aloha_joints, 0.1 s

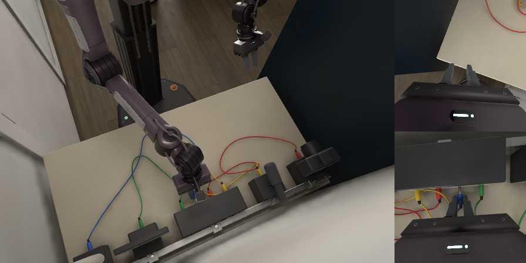R joints 18 8 -9 70 -7 -68 29, 607 -239 55, 33 -9 -94, -25 -97 0, 13. L joints 19 73 -72 126 -9 -53 92, 365 236 105, 50 0 -86, 0 -100 0, 30. Torso joints 927. Base. Camera 685 -377 975, -25 29 -92, 62 78 8
[0.331, 1.277, -1.265, 2.204, -0.153, -0.922, 1.606, 0.27, 0.313, 0.136, -0.158, 1.230, -0.120, -1.194, 0.513, 0.11, 0.927, 0.000, 0.000, 0.000]

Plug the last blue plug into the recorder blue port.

[0.332, 1.275, -1.263, 2.201, -0.160, -0.921, 1.609, 0.27, 0.354, 0.132, -0.151, 1.177, -0.126, -1.178, 0.505, 0.00, 0.927, 0.000, 0.000, 0.001]
